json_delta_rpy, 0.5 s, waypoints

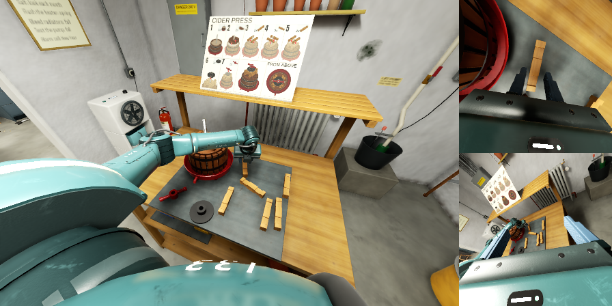R 236 -302 524, 82 46 -33, 32 -86 -39, 110. L 594 259 83, 33 18 -93, 49 -87 0, 36. Base. Head 32 40. Camera 101 45 583, 65 40 -65, 53 -85 0

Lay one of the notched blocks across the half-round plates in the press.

{"left": {"position": {"x": 0.5, "y": -1.7, "z": -46.0}, "rotation": {"roll": 0.4, "pitch": 0.2, "yaw": -0.4}}}
